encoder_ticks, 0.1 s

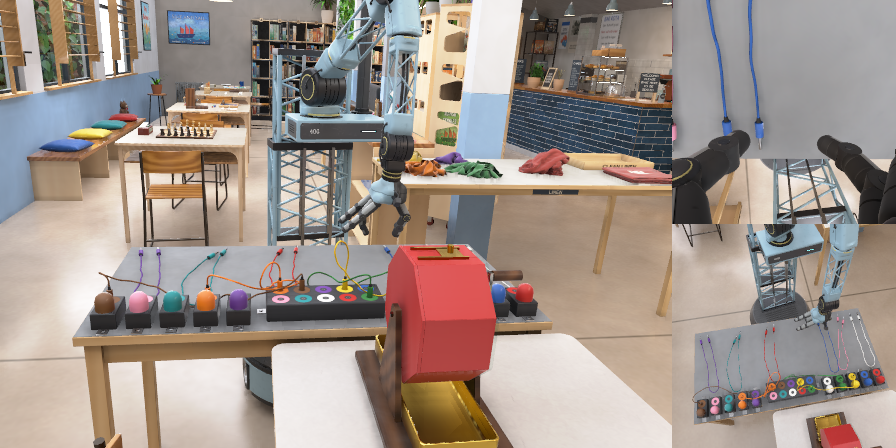R joints -18 47 -8 125 16 18 95, 511 81 90, -15 -5 -99, -14 -99 7, 75, tips 0 -50 176, 30 123 158, 0 48 178, -30 125 157. Torso joints 640. Base. Camera 1984 -549 614, -91 29 -31, 30 95 4
1845,2580,1958,3472,2226,2256,3129,75,0,-50,176,30,123,158,0,48,178,-30,125,157,640,0,0,2048

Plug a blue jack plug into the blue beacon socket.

1820,2610,1959,3470,2225,2247,3140,74,0,-50,176,30,125,157,0,48,178,-30,125,156,642,0,0,2048
